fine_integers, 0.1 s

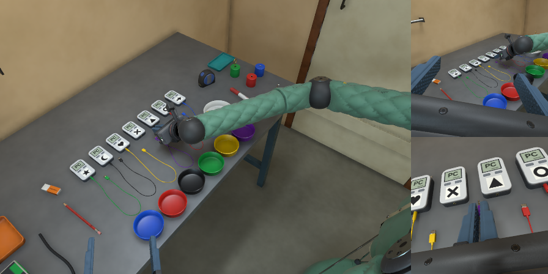R 910 309 34, 83 17 -53, 20 -98 0, 5. L 498 634 264, 88 -47 -7, -47 -82 -34, 110. Camera 207 656 869, 50 -42 -76, -64 -77 -1
91011,30909,3404,-26545,-2646,-14607,488,49841,63373,26398,20358,-9112,20726,11000

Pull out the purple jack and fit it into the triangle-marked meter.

92115,28329,2520,-26544,-2640,-14623,0,49830,63358,26418,20355,-9122,20735,11000
